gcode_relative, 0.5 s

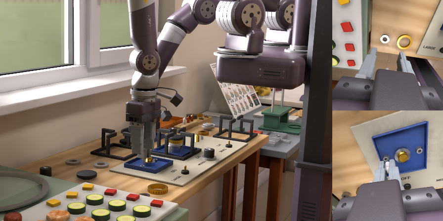R 333 212 57, -1 0 -100, -8 -100 0, 10. L 228 399 141, 0 -1 -100, -2 -100 1, 46. Base. Camera -432 1540 514, 45 -87 -21, -88 -47 3

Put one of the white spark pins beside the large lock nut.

T1 G91 G1 X3.9 Y3.5 Z-4.4 A0.0 B0.0 C0.0 S0.0
